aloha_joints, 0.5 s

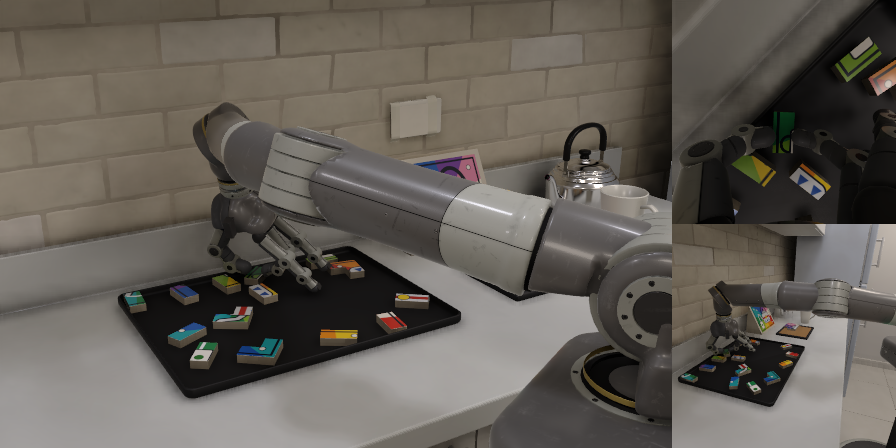R joints -12 79 -73 53 36 85 102, 789 -240 18, 5 -27 -96, -95 -30 3, 19, tips 0 -23 158, 30 117 163, 0 20 160, -30 118 163. Torso joints 771. Base. Camera -93 733 562, 55 -76 -33, -81 -58 -1
[-0.216, 1.386, -1.277, 0.921, 0.621, 1.483, 1.785, 0.13, 0.000, -0.023, 0.158, 0.030, 0.117, 0.163, 0.000, 0.020, 0.160, -0.030, 0.118, 0.163, 0.771, 0.000, 0.000, 0.000]

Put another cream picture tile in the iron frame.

[-0.216, 1.375, -1.280, 0.918, 0.609, 1.496, 1.780, 0.03, 0.000, -0.021, 0.157, 0.030, 0.111, 0.168, 0.000, 0.016, 0.159, -0.030, 0.110, 0.168, 0.771, 0.000, 0.000, -0.001]
